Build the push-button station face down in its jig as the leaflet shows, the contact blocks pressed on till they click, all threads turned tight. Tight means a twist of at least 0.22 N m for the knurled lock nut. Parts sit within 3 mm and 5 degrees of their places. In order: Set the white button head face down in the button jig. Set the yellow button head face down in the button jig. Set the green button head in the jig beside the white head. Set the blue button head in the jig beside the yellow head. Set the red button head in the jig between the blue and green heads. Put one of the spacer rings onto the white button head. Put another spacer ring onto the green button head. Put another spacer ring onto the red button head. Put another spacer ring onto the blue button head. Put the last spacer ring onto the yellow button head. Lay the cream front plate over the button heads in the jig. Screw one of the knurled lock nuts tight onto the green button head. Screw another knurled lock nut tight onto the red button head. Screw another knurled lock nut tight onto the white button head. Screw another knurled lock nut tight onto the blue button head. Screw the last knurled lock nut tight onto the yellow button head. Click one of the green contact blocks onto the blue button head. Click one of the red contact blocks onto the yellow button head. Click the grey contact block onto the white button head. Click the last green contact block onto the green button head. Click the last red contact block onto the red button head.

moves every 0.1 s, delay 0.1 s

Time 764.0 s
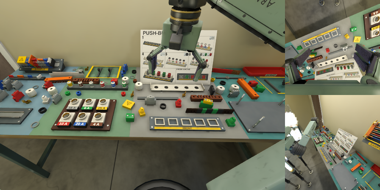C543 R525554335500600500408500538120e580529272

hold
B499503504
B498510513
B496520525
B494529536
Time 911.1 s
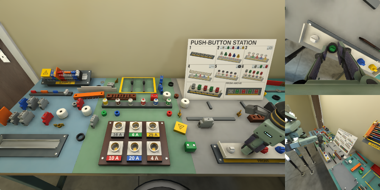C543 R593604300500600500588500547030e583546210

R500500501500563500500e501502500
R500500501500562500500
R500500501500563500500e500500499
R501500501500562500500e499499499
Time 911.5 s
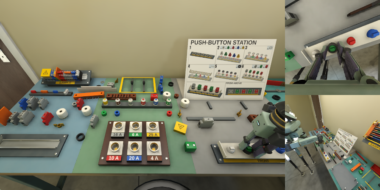C543 R593604300500600499588500452030e582545210

R501500501500562500500e501504499
R501500501500563499500e499498500
R501500501500562499500e502505500
R501500501500562500500e499498500
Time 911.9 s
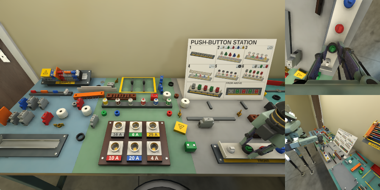C543 R593604300500600500519500402030e582545210

R501500500500562500500e501503499
R501500500500561499500e498497499
R501500500500562499500e498496499
R501500500500559500500e498496500
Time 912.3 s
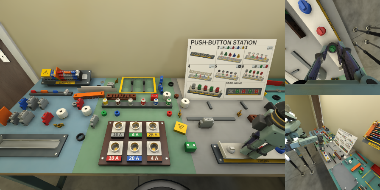C543 R593604300500600500438500422030e582546210

R501500500500538500500
hold
hold
hold
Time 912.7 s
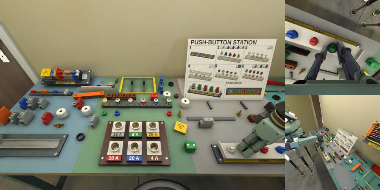C543 R593604300500600500406500467030e582544210

R501500500500476500510e505512500
R500500500500452500505
R500500500500441500500
R499500500500440499500
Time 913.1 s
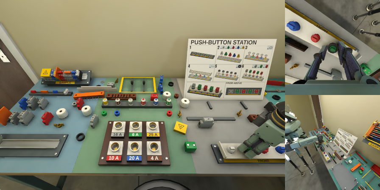C543 R593604300500600500420500439036e583548210

R500500500501440499500
R500500500501438500500
R500500500500439500500e503509502
R499501500500438500500e502505502
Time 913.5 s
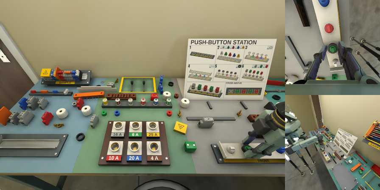C543 R593604300500600501482501402035e586556210

R500500500500440500500e502505501
R500500500500440500500e500499500
R500500500500439500500
R500500500500439500500e499497499
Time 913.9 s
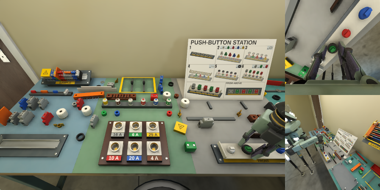C543 R593604300500600500571500429035e587558211

R500500500501439500500e499498499
R500500500501440500500
R500500500501440500500e499499499
R500501500500438500500
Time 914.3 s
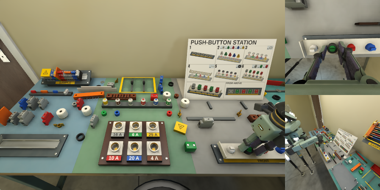C543 R593604300500600500600500507035e587558211

R500500499500439499500e499497500
R500500500500440500500e500498500
R501500500500439500500
R500500500500439500500e500499501
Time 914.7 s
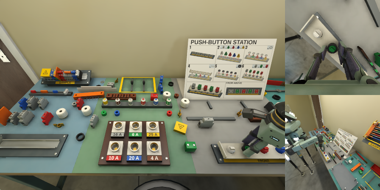C543 R593604300500600500560500580035e586557211

R500500500500440500500e499498499
R500499500500440500500e498493499
R500500500501439500500e499498499
R500500500501439500500
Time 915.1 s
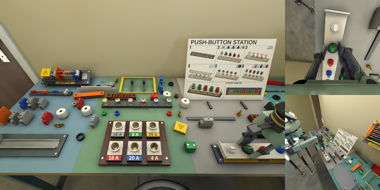C543 R593604300500600500478500598035e586557211

R500500500500439500500
R500500501500443500500
R500501500500461500500
R500500500500481500487
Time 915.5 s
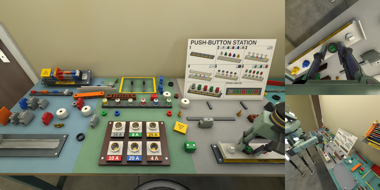C543 R593604300500600500412500548035e588562211

R500500500500496500500
R500500500500507500500
R500500499500528500500
R500500500499548500500e495481496
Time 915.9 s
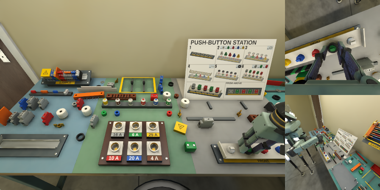C543 R593604300500600500406500534031e588564212

R500500500499558500500
R500500500499560500500
R500500500500561500490
R500500500500560500500
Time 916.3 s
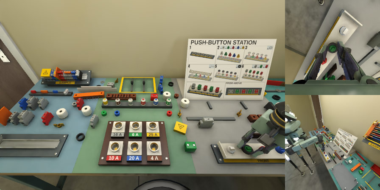C543 R593604300500600500457500590030e586556211

R500500500500560500500
R500500500500560500500
R500500501500562500500e494484500
R500500501500560500500e497493500
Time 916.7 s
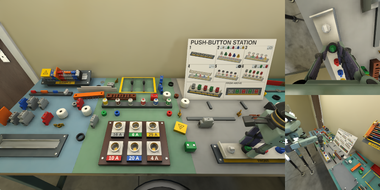C543 R593604300500600500539500592030e583548210

R500500501500561500500e500500500
R500500501500561500500e501502500
R500500501500560500500e501502500
R500500501500561500500e501502501
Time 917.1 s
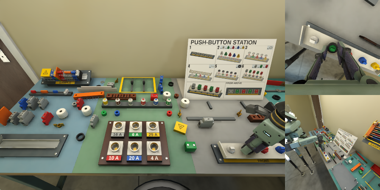C543 R593604300500600500595500531030e582546210

R500500501500560500500e500501499
R501500501500561500500e501503499
R501500501501560500500
R501499501500560500500e500501499
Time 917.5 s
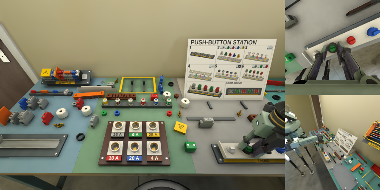C543 R593604300500600500586500449030e583546210

R501499501500560500500e500500500
R501500501500561500500e503507500
R501500500500561499500e500500499
R501500500500561500500e501503499
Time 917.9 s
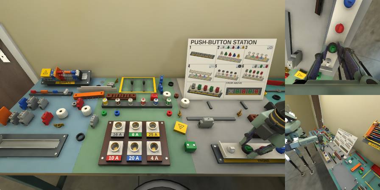C543 R593604300500600500518500402030e583546210

R501500500500561500500
R500500500500558500500e500501500
R500500500500539500500e502507500
R501500500500516500500
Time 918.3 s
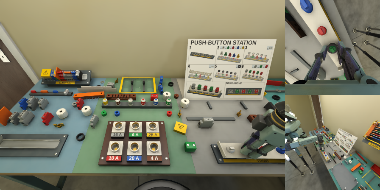C543 R593604300500600500440500420031e582546210

hold
R501500500500502500500
hold
hold
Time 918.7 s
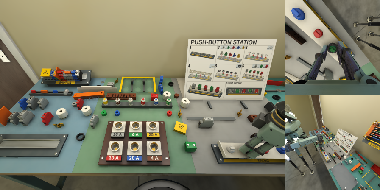C543 R593604300500600500430500429030e583547210

R500500500500501499510
R500500500500501499505
R500500500500501500500
hold
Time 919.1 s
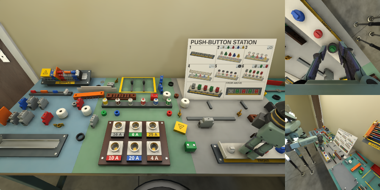C543 R593604300500600500430500429035e583547210

R500497500
R500491500
R498481501500499500500
R495470502500498500500
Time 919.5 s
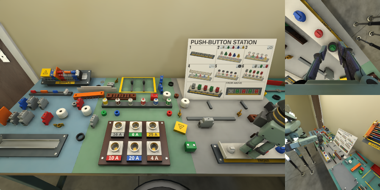C543 R593602300500600500429500429035e583546210

R485466509500493500508
R470470519500486500500
R456481527500479500500e508491529
R447490532500475500500e511495536
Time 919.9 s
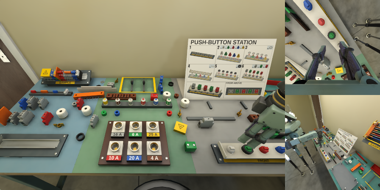C543 R587590304500600500436500423041e582541214

R444496533500474500500e512496542
R443499534500473500500
R444500534500474501500e513506554
R444501534500474501500e513513561
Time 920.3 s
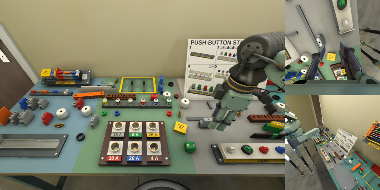C543 R565588317501600500468500405043e586538230

R444501535500474501500e507509564
R444500534500474500500e498499563
R445500533500474500500
R444500534501474501500
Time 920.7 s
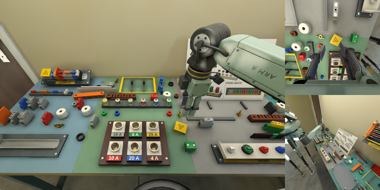C543 R539588333501600499509499400043e589540256

R445500534501474501500
R445500534501474501500
R444500534501474501500
R444500535501474500500e468504559
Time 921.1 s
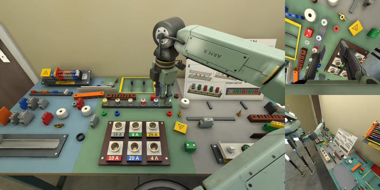C543 R516588347500600500545500411043e582538281

R446500534501474500500
R444500534501474501500
R445501534500474501500
R444500535501474500500
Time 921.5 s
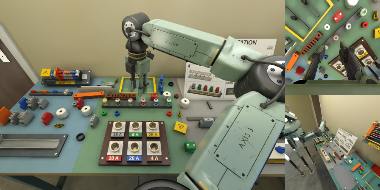C543 R494588361500600500574500433043e567540305

R444500535501474500500
R446500534501474501500
R445501534501474501500
R445501535501474501500
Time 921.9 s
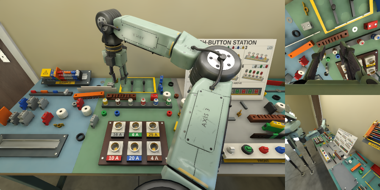C543 R471587375500600499594499466043e546542322

R446502534501475501500
R446503535501474501500
R451509532502476500500
R458516528502480500500
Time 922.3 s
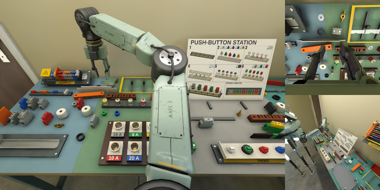C543 R448588389500600498600500502043e519546333

R471520521502486501500
R484520513501492501500
R495516507
R500509503
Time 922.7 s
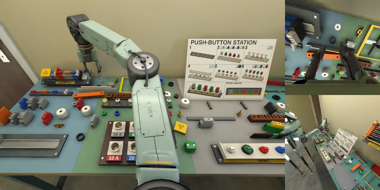C543 R437595396500600499598500519043e502552335

R501504501
hold
hold
hold
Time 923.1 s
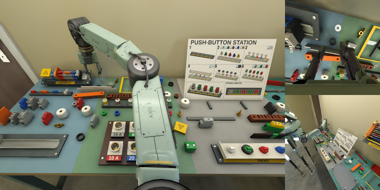C543 R437598397500600500598500520043e502553336

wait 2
R501504501500500500497
R501510501
R501520501
R500526500
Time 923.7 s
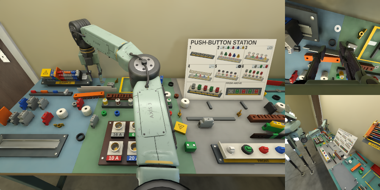C543 R437600397500600500598500519040e502554336

R500527500
R500522500
R500515500
R500511500500500500483
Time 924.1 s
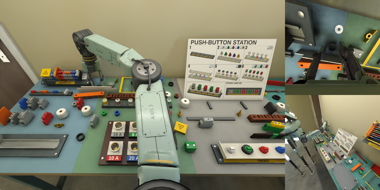C543 R437609397500600500598500520040e504558337

R500506500
R500504500
hold
hold
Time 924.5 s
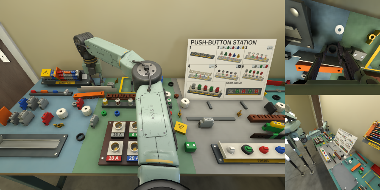C543 R437613397500600500598500520031e505560337

hold
hold
R500495500500500500490
R500486500
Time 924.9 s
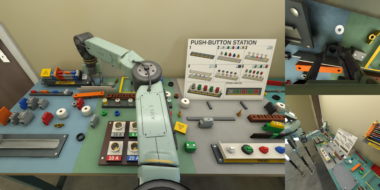C543 R437613397500600500598500520030e505560337

R500471500
R501460499
R505454497500498500500
R512455493500494500500
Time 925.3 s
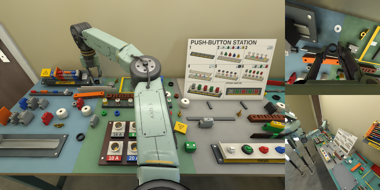C543 R438600397500600500598500520030e503555336

R528465485500488500500
R543477476500483500500
R553488471499479500500
R557495468499477500500
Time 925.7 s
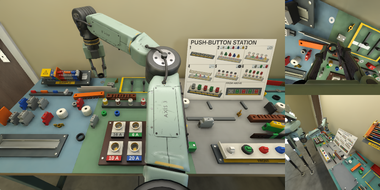C543 R447588391500600501594500534030e515547334

R558499467499476500500
R557501468499476500500
R558501468499476499500
R559501467499476499500
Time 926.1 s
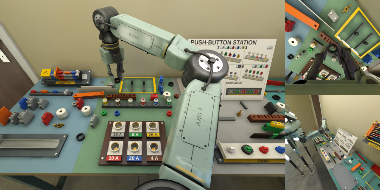C543 R473586376500600501575499566030e542546326

R559501467499476500500
R558501468498476500500e551504462
R557501468498476500500e546498457
R558500467499476499500e544500453
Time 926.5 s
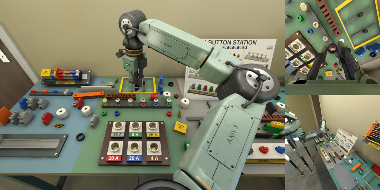C543 R496587363500600501550499587030e564549312

R559500467500476500500e541499447
R559501467499476500500e537501445
R558500467499475500500e532497441
R556500468499476500500e526496440
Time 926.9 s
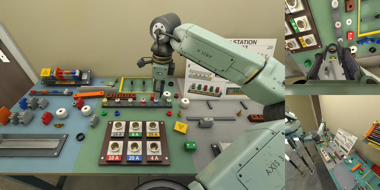C543 R517586351500600501522499598030e581548291

R557500468499476500500e523499439
R558501468499476500500e518501439
R557501469500477499500e513503441
R557501468500477499500e507500440
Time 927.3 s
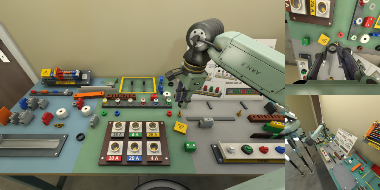C543 R543587336499600500484500599030e591548266

R558500468500476500500e501494439
R556500469500476500500e498496444
R556500469500477500500e495498449
R557500468500477499500e495505454
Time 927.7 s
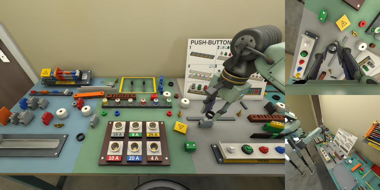C543 R566587323499600501453499588030e592548241

R557500468500476499500e492502458
R557501468500476499500e489496462
R557504468499476499500e489497467
R555508469500477499500e494509474
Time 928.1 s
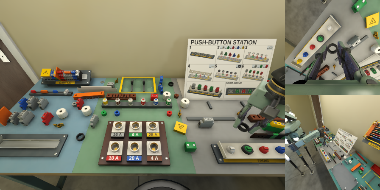C543 R589587309499600500427499568030e589548223

R546517475500480499500e499520480
R534524482500485499500e501521487
R520525490500491499500
R507519497
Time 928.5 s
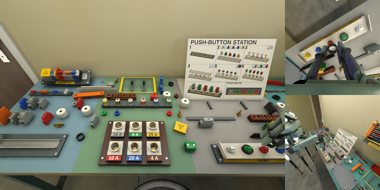C543 R607594299500600500412500548030e587554214

R501512500
hold
R500502500
hold
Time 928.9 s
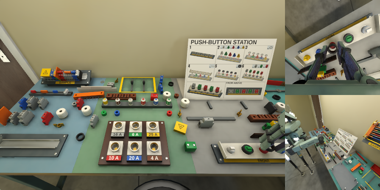C543 R607598299500600500412500547030e587557213

hold
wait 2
R499503500
R499506500
R500509500
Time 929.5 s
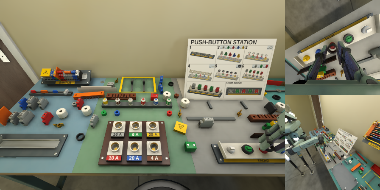C543 R607599299500600501412500547030e587558213

R500509500
R500509500
R500507500
R500504500
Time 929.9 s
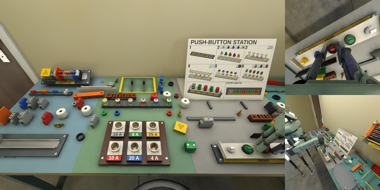C543 R607603299500600501412500547030e588560212

hold
hold
R500501500499524501500
R499501501499548501500
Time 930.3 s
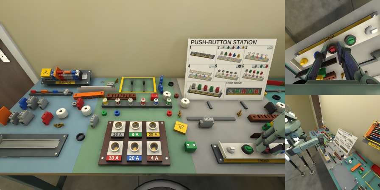C543 R607603299501600501412500548030e588560212

R499501501500560500500
R499501501500560500500
R499501501500561501500
R500501502500561501500
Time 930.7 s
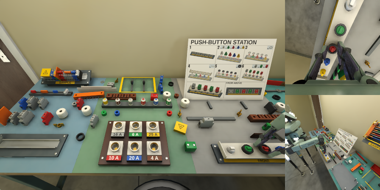C543 R607603299500600500477500597030e586555212

R500501502500561500500
R500501502500561500500e493479501
R500501502500562500500e496487501
R501501502500562500500e499496501
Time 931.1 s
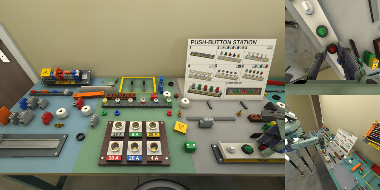C543 R607603300500600500559500580030e584547212

R501501501500561500500e499497500
R501501501500560500500e501503500
R501501501500560500500
R502501501500562500500e502505500
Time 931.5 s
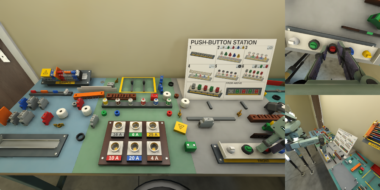C543 R607603300500600500598500518030e584546213

R502501500500563500500
R502501500500562500500e499498499
R501501500500561500500e500501499
R501501500500560500500e500501499
